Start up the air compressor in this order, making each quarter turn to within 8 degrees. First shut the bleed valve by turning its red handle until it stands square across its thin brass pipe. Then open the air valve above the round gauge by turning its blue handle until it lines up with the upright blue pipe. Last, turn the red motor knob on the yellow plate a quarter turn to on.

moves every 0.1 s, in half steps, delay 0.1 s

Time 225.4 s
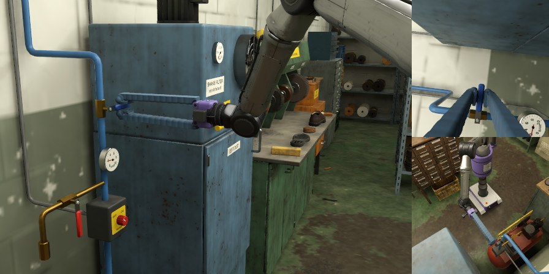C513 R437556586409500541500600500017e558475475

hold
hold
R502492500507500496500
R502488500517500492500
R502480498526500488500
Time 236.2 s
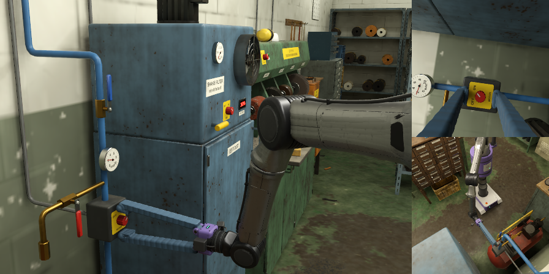C513 R438646567409500541500600501070e551546483

R547496478
R569496469
R584496462
R591496459
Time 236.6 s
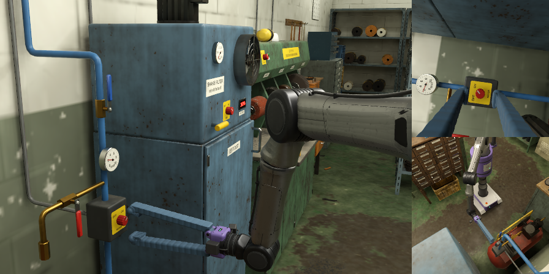C513 R450647562409500542501600501070e555543485

R586494462
R569496467
R547498478
R522496489
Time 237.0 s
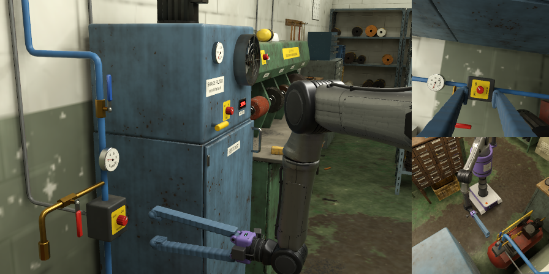C513 R467646554409501542501600501070e566538489

hold
hold
hold
R502498500
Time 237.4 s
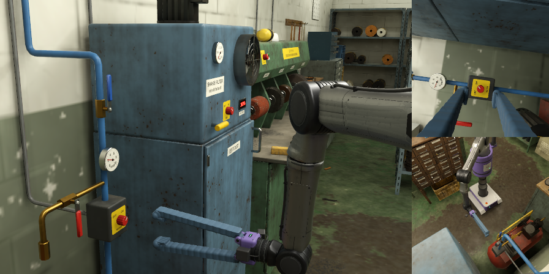C513 R468646554409500541501600502070e569539490

hold
R502500500
hold
hold
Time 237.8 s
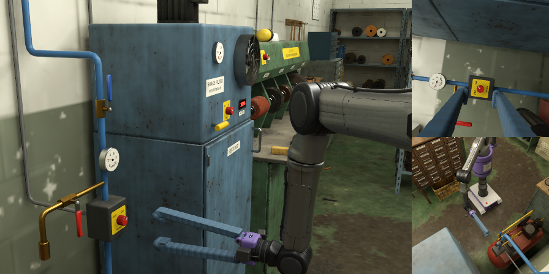C513 R468647554409500541501600502070e569539490

hold
hold
hold
hold
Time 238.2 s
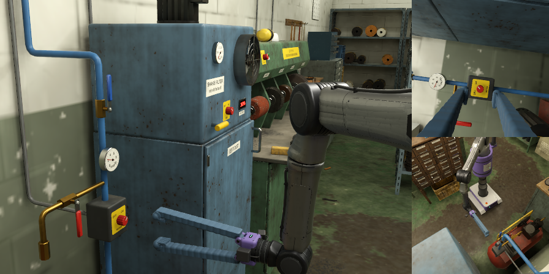C513 R468647554409500541501600502070e569539490

hold
hold
hold
hold
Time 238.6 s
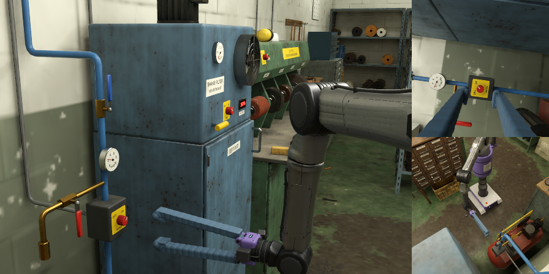C513 R468647554409500541501600502070e569539490

hold
hold
hold
hold
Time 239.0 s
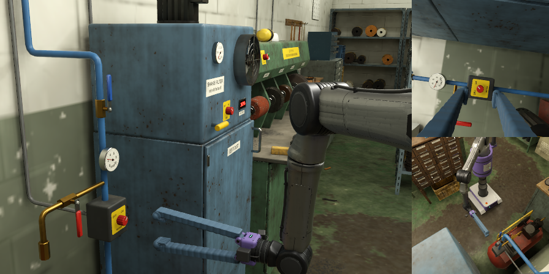C513 R468647554409500541501600502070e569539490

hold
hold
hold
hold
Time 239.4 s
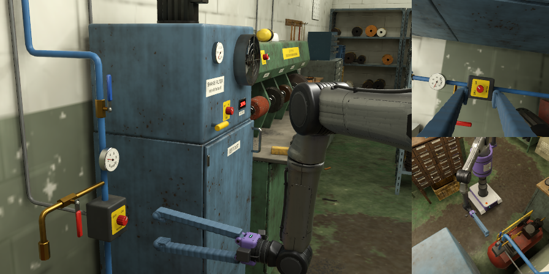C513 R468647554409500541501600502070e569539490

hold
hold
hold
hold
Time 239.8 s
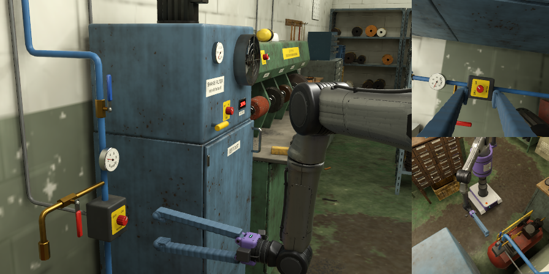C513 R468647554409500541501600502070e569539490

hold
hold
hold
hold
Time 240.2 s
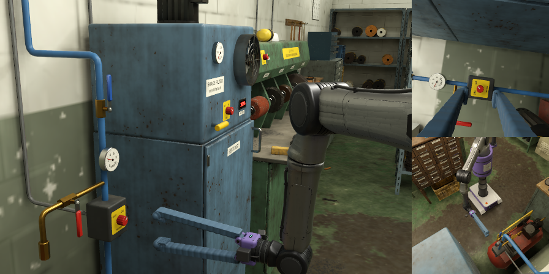C513 R468647554409500541501600502070e569539490

done
